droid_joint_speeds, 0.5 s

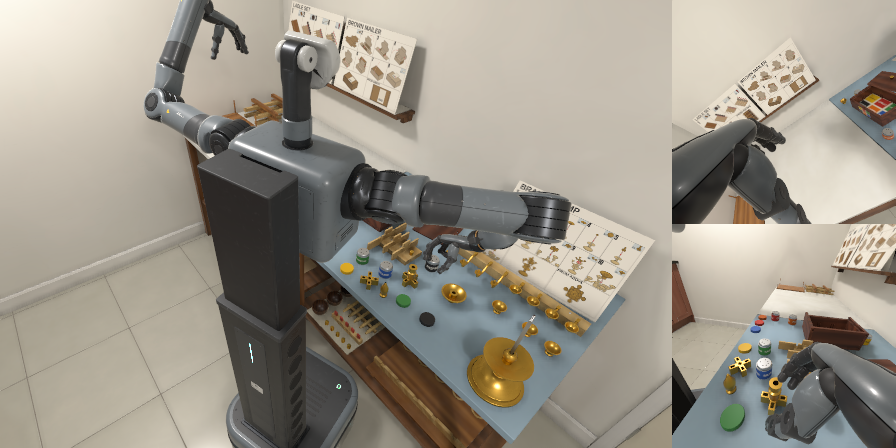R joints 44 101 -77 115 146 -49 -60, 340 -307 136, -42 24 -88, 52 86 -1, 46, tips 17 16 124, 26 78 125, 6 78 125, -13 41 66. L joints 1 88 53 94 97 -107 -4, 400 548 586, 0 0 -100, -98 20 0, 96, tips 17 13 122, 29 -106 123, 6 -107 125, -18 -107 121. Torso joints 728. Base. Camera -556 -464 966, 67 39 -63, 54 -84 5

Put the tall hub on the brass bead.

[0.12, -0.26, -0.18, -0.05, -0.07, 0.29, 0.20, 0.52, 0.000, 0.000, 0.000, 0.000, 0.000, 0.000, 0.000, 0.000, 0.000, 0.000, 0.000, 0.000, 0.00, 0.00, 0.00, 0.00, 0.00, 0.00, 0.00, 0.00, 0.000, 0.000, 0.000, 0.000, 0.000, 0.000, 0.000, 0.000, 0.000, 0.000, 0.000, 0.000, -0.001, 0.000, 0.000, 0.000]
